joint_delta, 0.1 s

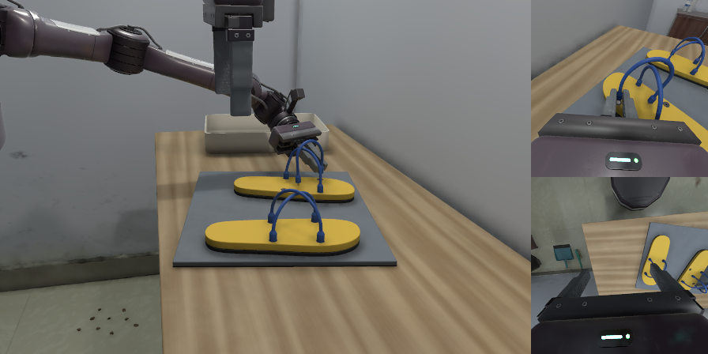R joints -29 146 49 100 -84 47 140, 463 -219 1122, 0 0 -100, 0 100 0, 110. L joints 77 37 -97 47 -22 50 -122, 716 178 882, 33 -83 -44, -93 -37 0, 10. Torso joints 670. Base. Camera 381 -739 1221, 21 91 -35, 97 -22 1

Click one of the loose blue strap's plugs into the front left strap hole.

L497496499491503504499490 B500500500
